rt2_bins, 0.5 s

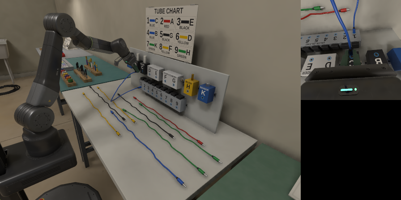R 718 181 1072, 57 -2 -82, 2 100 0, 12. Base. Camera 107 -821 1422, 53 72 -45, 81 -59 1

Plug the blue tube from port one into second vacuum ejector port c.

0 133 128 126 127 129 131 254 128 128 128
